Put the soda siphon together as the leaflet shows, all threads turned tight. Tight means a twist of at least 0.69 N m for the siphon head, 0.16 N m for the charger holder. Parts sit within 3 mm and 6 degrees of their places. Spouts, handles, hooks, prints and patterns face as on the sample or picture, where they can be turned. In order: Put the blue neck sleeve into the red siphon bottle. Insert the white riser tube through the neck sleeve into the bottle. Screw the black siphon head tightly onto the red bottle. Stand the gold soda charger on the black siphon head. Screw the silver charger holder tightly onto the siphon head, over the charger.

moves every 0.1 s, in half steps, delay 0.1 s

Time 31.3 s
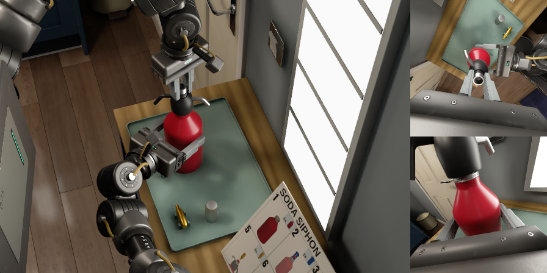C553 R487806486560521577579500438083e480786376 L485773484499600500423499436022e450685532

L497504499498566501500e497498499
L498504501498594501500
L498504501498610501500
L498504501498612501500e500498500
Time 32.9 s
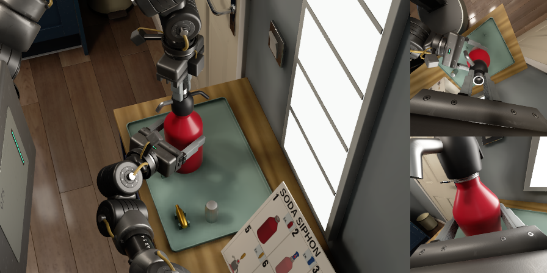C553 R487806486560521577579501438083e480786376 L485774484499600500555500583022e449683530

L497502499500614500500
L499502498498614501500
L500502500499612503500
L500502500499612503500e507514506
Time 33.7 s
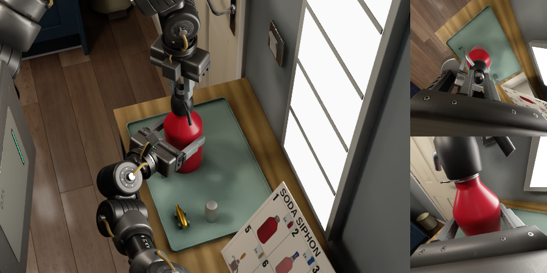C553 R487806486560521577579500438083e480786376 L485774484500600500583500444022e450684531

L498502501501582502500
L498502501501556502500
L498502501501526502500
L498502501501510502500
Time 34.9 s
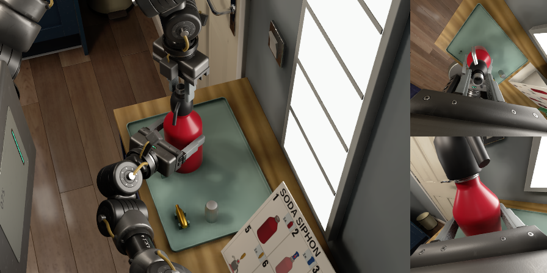C553 R487806487560521577579500438083e480786376 L485774484499600500582501442033e450684531

L498500501502386499500
L498500501503386501500
L499498498500388500500
L499500498500386500500e499502503
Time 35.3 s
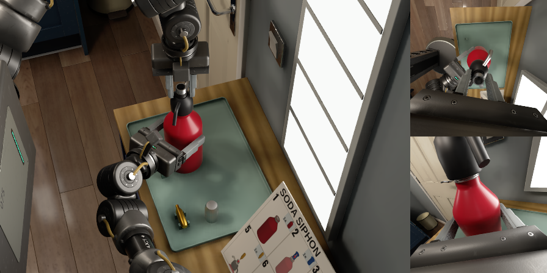C553 R487806487560521577579500438083e480786376 L485774484499600500599501517033e450685531

L500500500500386500500
L500500500502386499500
L500498500500386500500e501502502
L500500500500388500500
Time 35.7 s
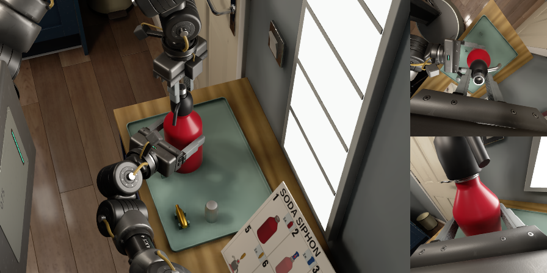C553 R487806487560521577579500438083e480786376 L485774484499600500556501583033e450686532

L500498500500388500500
L497500499503388501500
L500498500503386501500e501500497
L499500498500386500500
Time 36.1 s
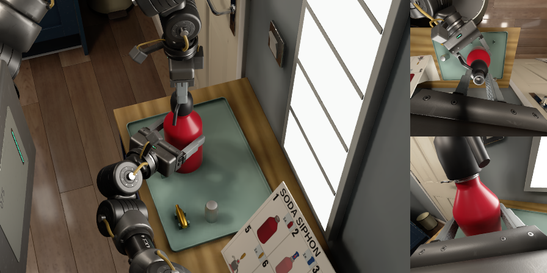C553 R487806487560521577579500438083e480785376 L485774484499600500482500598033e451687532

L499500498500386500500
L498500501500386500500e500500500
L500500500502388499500
L500498500502388499500
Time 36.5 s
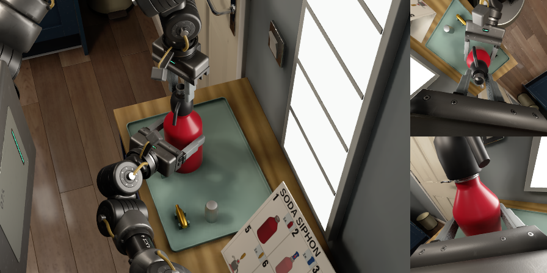C553 R487806487560521577579500438083e480786376 L485774484499600500417500555033e451687533

L499500498501388502500
L500500500500388500500e501502502
L498500501500386500500
L497498499500388500500
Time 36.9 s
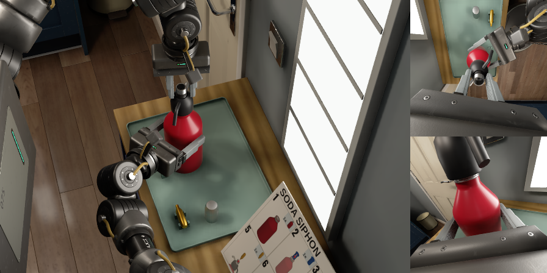C553 R487806487560521577579500438083e480786376 L485774484499600500402499480033e451688533

L499500498501388502500e502502499
L502500499501386502500
L500498500502386499500
L498498501502392499500e499502503
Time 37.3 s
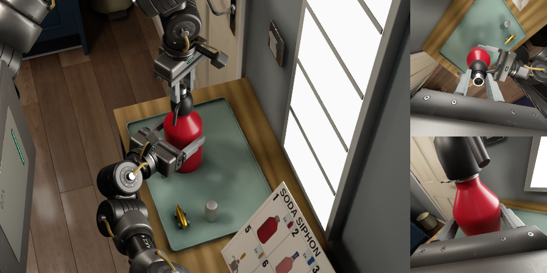C553 R487806487560521577579500438083e480786376 L485774484499600500445499416033e452688533

L498500501500416500500
L500500500500448500487
L500500500500488500500
L499500498500524500500
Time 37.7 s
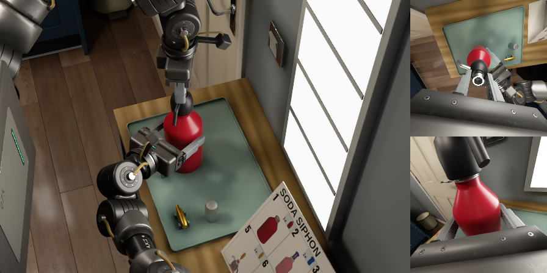C553 R487806487560521577579500438083e480786376 L485774484499600500493500400032e452689533

L499500498500564500500e499496498
L499500498500594500500
L500500500498610501500
L500500500498614501500e497496499
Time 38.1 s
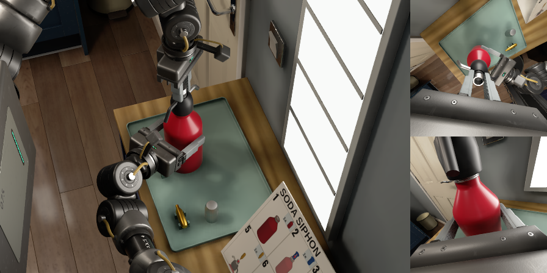C553 R487806486560521577579500438083e480786376 L485774484499600500447500415022e452688533

L498500501498614501500
L497500499500614500500
L497500499500614500500e499496498
L500500500498614501500
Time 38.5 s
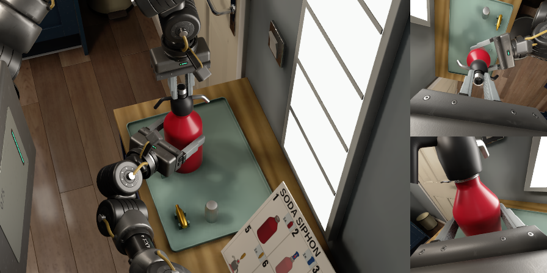C553 R487806487560521577579500438083e480786376 L485774484500600500403500478022e451688533

L500500500498614501500
L500500500500612500500e499494496
L499500498500612500500
L499500498500612500500
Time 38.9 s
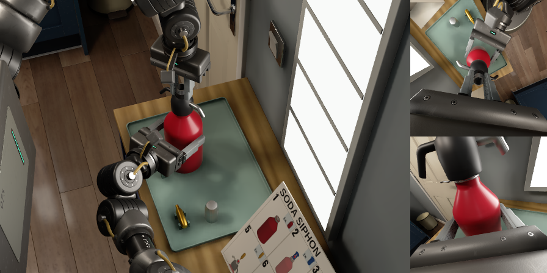C553 R487806487560521577579500438083e480786376 L485774484500600500416500554022e451687533

L500500500500612500500e499496498
L500500500500614500500
L500500500500614500500
L500500500500614500500e499496496
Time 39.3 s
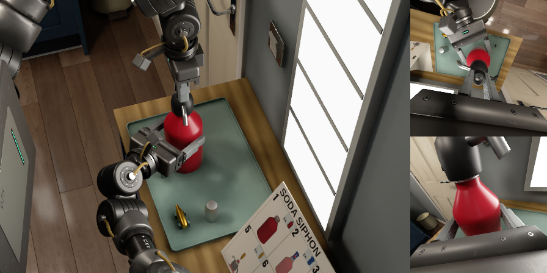C553 R487806486560521577579501438083e480786376 L485774484500600500479500598022e451686532

L500500500498612501500
L500500500498612501500
L500500500500614500500e499494498
L499500498500614500500
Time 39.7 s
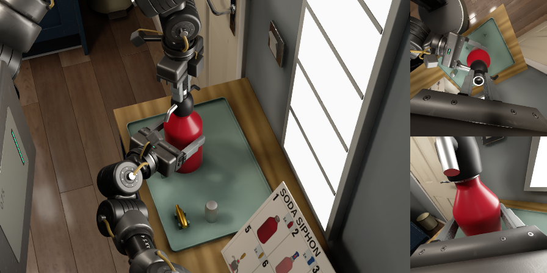C553 R487806487560521577579501438083e480786376 L485775484499600500554501584022e451686532

L499500498500614500500
L499500498498612501500e497496499
L500500500498614501500
L499500498498614501500
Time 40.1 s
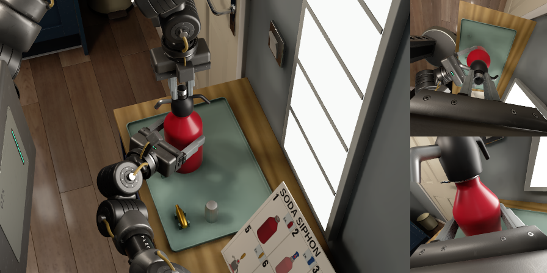C553 R487806486560521577579501438083e480786376 L485775484500600500598500520022e450685531

L499500498498612501500e499498498
L499500498498612501500
L499500498498614501500
L497500499500610500500e499496496
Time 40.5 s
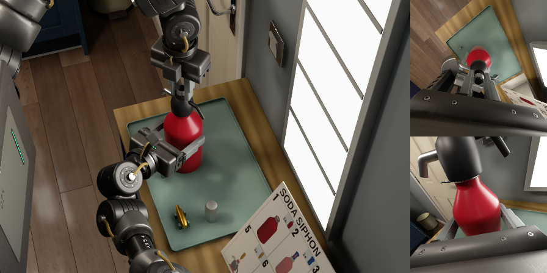C553 R487806486560521577579501438083e480786376 L485775484500600500584500445022e450684531

L499500498500584500500
L499500498500554500500
L500500500501528502500
hold
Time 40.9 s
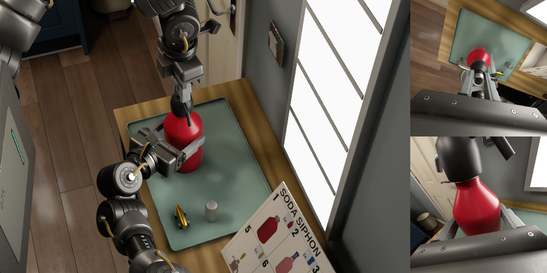C553 R487806486560521577579500438083e480786376 L485775484500600500545500411022e450684531

hold
hold
L497498499500484500510
L497500499500464500500
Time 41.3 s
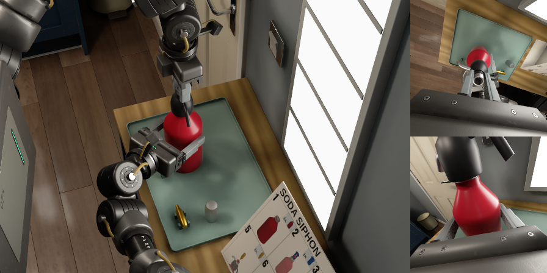C553 R487806487560521577579501438083e480786376 L485775484499600500543500410022e450684531

L499500498500432500500
L500500500501406502500e502500499
L500498500501392502500
L500498500500386500500
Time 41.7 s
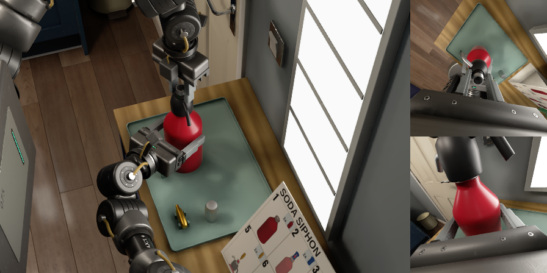C553 R487806487560521577579500439083e480786376 L485775484499600500582501443032e450685531

L499500498502384499500e501502502
L498500501502386499500
L499500498500386500500
L499500498500386500500e499502503
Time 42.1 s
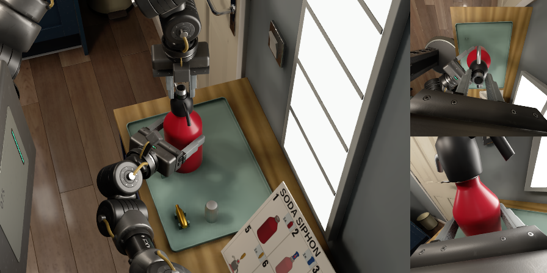C553 R487806487560521577579500439083e480786376 L485775484499600500598501518032e450685531

L500500500500386500500
L500498500502388499500
L500498500500386500500
L500500500500386500500e500500500
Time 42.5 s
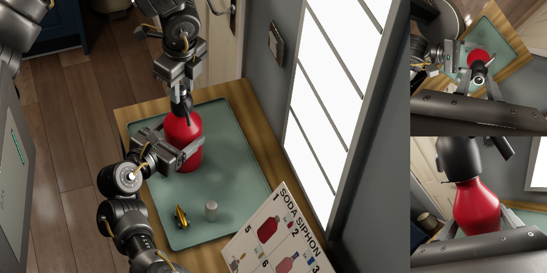C553 R487806487560521577579500438083e480786376 L485775484499600500556500583032e451686532

L500500500500384500500
L499500498503390501500
L499498498501414502500
L500500500500448500488
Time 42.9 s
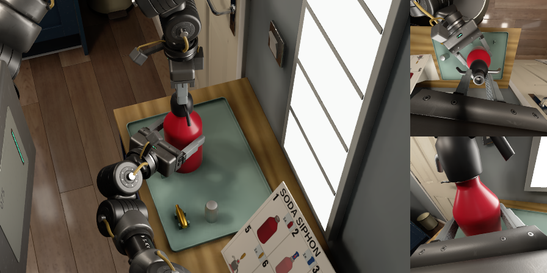C553 R487806487560521577579500438083e480786376 L485775484499600500482500598032e451687532

L498500501500488500500
L497500499500524500500
L499500498500566500500e498492494
L499500498500596500500
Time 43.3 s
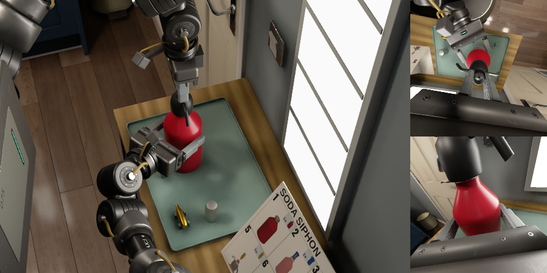C553 R487806487560521577579500438083e480786376 L485775484499600500480500598022e451687533

L499500498500612500500
L500500500498614501500e498496501
L500500500498614501500
L499500498497614499500
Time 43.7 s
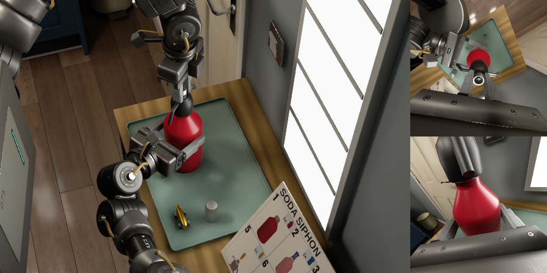C553 R487806487560521577579500438083e480786376 L485775484499600500553501585022e451686532

L499500498497614499500e497496499
L499500498498616501500
L500500500498614501500
L499500498498614501500
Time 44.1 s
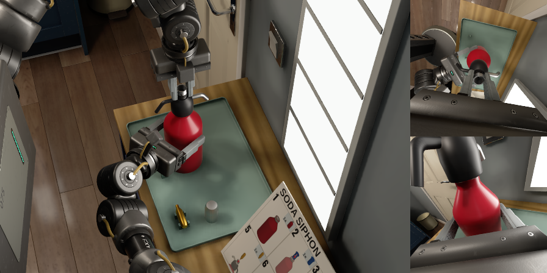C553 R487806487560521577579501438083e480786376 L485775484499600500598501521023e451685531

L500500500498614501500e497496497
L499500498498616501500
L499500498500614500500
L499500498500610500500
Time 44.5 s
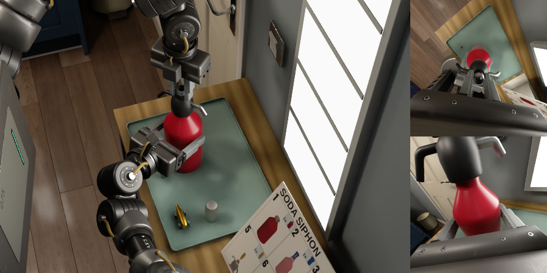C553 R487806487560521577579501438083e480786376 L485775484499600500583500445023e450684531

L500498500500584500500
L500498500500556500500e497494499
L500498500500526500500
hold
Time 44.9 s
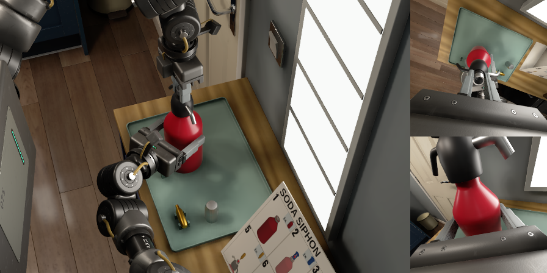C553 R487806487560521577579501438083e480786376 L485775484499600500544500410022e450684531

hold
L499498498500484500540
L499498498500464500500
L499498498500432500500
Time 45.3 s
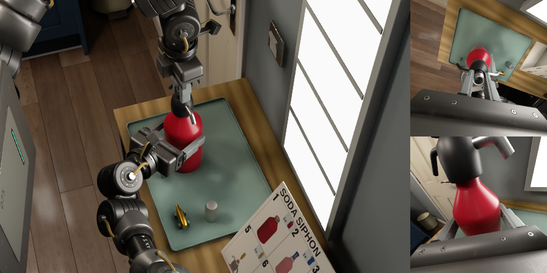C553 R487806487560521577579500439083e480786376 L485775484500600500549500413028e450684531

R499500498500500500500 L500500500501404502500e501502502
L500500500501388502500
L500500500500384500500
L498500501502384499500e499502503
